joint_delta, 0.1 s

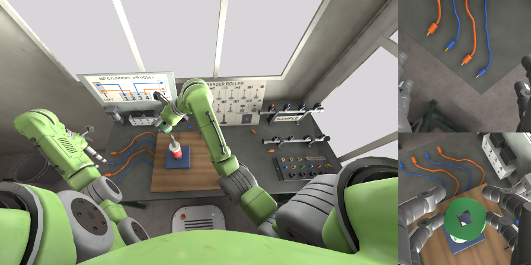R joints -29 -9 63 82 67 -126 109, 470 131 358, 27 59 -77, 91 -41 0, 41, tips 19 -29 147, 18 29 146, -18 33 147, -18 -33 147. L joints 42 -12 75 51 122 151 118, 407 472 221, 4 -5 -100, -75 -66 0, 126, tips 18 74 147, 18 -74 147, -18 -74 147, -18 74 147. Torso joints 806. Base. Camera 102 -2 838, 53 -4 -85, -7 -100 0

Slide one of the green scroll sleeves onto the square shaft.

R505451516543518477520501t500500500i500501500m500481495r500518496 L500500502498498502499500 T499 B500500500
